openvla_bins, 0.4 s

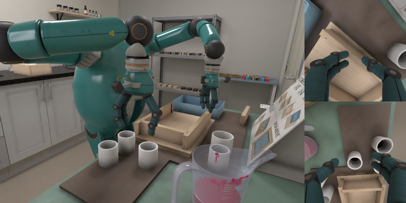R -41 64 506, -4 96 29, -86 -18 49, 71, tips 0 -45 145, 12 43 146, -12 43 146. L 237 23 804, -2 95 30, 15 30 -94, 28, tips 0 23 145, 12 -22 146, -12 -22 147. Base. Camera 1214, 3 -96 -28

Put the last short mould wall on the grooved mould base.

128 128 128 128 128 128 144 128 128 128 128 128 128 128 128 128 192 119 166 128 72 112 56 128 128 128 128 128 128 128 128 128 128 128 128
